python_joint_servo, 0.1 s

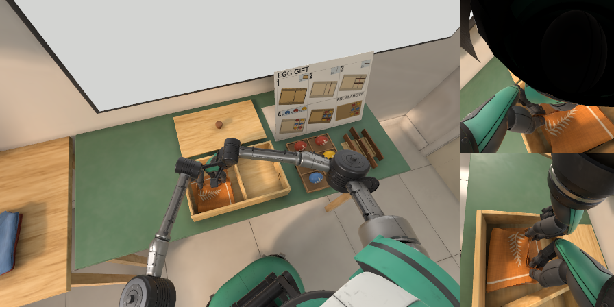R joints 72 35 -74 87 65 -74 19, 532 -109 64, -30 -17 -94, 80 48 -35, 0, tips 17 38 125, 25 51 126, 6 48 126, -10 43 56, -22 42 51. L joints 70 7 -67 64 50 -80 30, 562 -34 64, -33 12 -94, -88 33 35, 0, tips 15 -36 126, 24 -49 125, 8 -49 127, -10 -43 56, -22 -42 51. Torso joints 255. Base. Camera 247 55 909, 37 -27 -89, -57 -82 1
right.servo_j([1.251, 0.619, -1.291, 1.518, 1.140, -1.289, 0.325])
right.gripper.move(0.000)
right.move_thumb(0.017, 0.038, 0.125)
right.move_index(0.025, 0.051, 0.126)
right.move_middle(0.006, 0.048, 0.126)
right.move_ring(-0.010, 0.043, 0.056)
right.move_little(-0.022, 0.042, 0.051)
left.servo_j([1.226, 0.117, -1.174, 1.112, 0.870, -1.392, 0.531])
left.gripper.move(0.000)
left.move_thumb(0.015, -0.036, 0.126)
left.move_index(0.024, -0.049, 0.125)
left.move_middle(0.008, -0.049, 0.127)
left.move_ring(-0.010, -0.043, 0.056)
left.move_little(-0.022, -0.042, 0.051)
torso.move(0.255)
base.move(0.000, 0.000, 0.000)

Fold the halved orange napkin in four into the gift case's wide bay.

right.servo_j([1.253, 0.597, -1.300, 1.479, 1.137, -1.298, 0.311])
right.move_thumb(0.016, 0.052, 0.120)
right.move_index(0.022, 0.042, 0.123)
right.move_middle(0.005, 0.040, 0.122)
right.move_ring(-0.011, 0.042, 0.056)
right.move_little(-0.021, 0.041, 0.051)
left.servo_j([1.236, 0.080, -1.174, 1.032, 0.879, -1.386, 0.497])
left.move_thumb(0.016, -0.054, 0.120)
left.move_index(0.022, -0.041, 0.122)
left.move_middle(0.006, -0.041, 0.122)
left.move_little(-0.021, -0.042, 0.051)
base.move(0.000, 0.000, -0.001)
